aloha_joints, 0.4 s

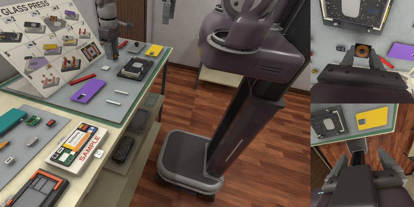R joints -7 -3 29 125 0 29 7, 314 -157 1057, 0 0 -100, 0 -100 0, 94. L joints -18 51 18 75 0 37 18, 513 45 924, 0 0 -100, 0 100 0, 44. Torso joints 793. Base. Camera 141 636 1253, 18 -71 -68, -95 -30 6
[-0.309, 0.883, 0.311, 1.301, -0.002, 0.646, 0.307, 0.47, -0.128, -0.050, 0.512, 2.178, 0.000, 0.502, 0.128, 1.00, 0.793, 0.000, 0.000, 0.000]

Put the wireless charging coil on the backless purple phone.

[-0.465, 0.682, 0.431, 1.556, 0.007, 0.480, 0.454, 0.36, -0.128, -0.048, 0.512, 2.176, 0.000, 0.502, 0.129, 1.00, 0.793, 0.000, 0.000, 0.000]
